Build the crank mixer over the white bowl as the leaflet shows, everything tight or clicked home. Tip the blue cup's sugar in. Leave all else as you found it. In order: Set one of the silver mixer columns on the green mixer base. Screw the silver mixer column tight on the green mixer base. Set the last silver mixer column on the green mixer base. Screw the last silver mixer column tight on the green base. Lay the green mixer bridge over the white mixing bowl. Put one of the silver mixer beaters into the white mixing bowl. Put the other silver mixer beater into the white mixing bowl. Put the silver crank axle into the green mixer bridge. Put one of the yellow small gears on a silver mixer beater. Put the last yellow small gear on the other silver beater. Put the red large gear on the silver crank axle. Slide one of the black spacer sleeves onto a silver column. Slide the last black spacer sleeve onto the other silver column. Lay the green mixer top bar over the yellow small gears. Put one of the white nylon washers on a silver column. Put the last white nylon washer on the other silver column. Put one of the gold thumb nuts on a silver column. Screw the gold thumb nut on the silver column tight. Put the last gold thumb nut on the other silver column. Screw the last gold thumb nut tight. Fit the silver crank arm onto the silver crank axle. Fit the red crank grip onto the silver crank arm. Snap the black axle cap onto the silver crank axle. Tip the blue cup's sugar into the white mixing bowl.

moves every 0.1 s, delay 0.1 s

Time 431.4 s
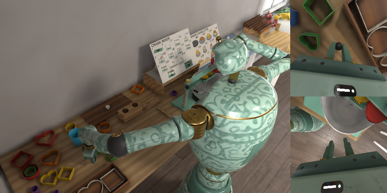C540 R640709559500600500506500600031e705675536 L431768431499600500488500401021e476678387

L500491500
L500497500
hold
hold
B500499500
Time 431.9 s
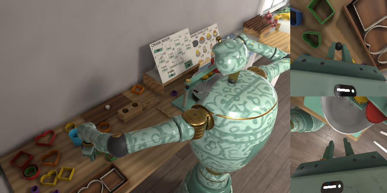C540 R640709559500600500506500600031e705675536 L431763431500600500488500401021e477676385

B500495500
B499490500
B498484500
B498479501
